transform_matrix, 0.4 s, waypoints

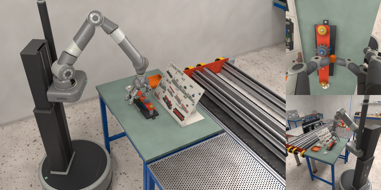R 552 94 130, 0 0 -100, -84 -54 0, 13, tips 0 -21 159, 30 98 175, 0 16 161, -30 98 175. Base. Camera 704 -1501 1352, -7 80 -60, 100 9 0
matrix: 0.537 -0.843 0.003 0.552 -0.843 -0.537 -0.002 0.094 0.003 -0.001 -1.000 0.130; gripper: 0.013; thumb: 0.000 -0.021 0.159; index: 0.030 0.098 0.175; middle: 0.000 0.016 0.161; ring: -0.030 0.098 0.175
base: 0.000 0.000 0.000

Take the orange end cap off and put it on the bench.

matrix: 0.537 -0.844 -0.001 0.481 -0.844 -0.537 -0.004 0.066 0.003 0.003 -1.000 0.085; gripper: 0.000; thumb: 0.000 -0.011 0.153; index: 0.030 0.095 0.176; middle: 0.000 0.001 0.152; ring: -0.030 0.095 0.176
